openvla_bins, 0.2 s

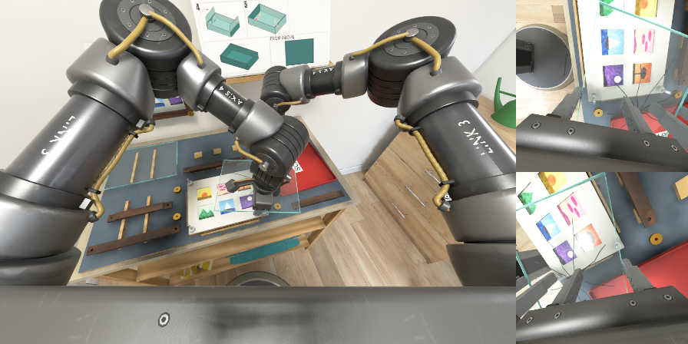R 2 -24 631, -16 70 70, 3 -71 71, 71. L -2 90 547, -16 49 86, 2 -87 50, 71. Base. Head 0 53. Camera 596, 0 -61 -79

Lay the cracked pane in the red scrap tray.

141 122 133 128 139 142 162 132 120 133 128 139 142 162 128 128 128 128 128
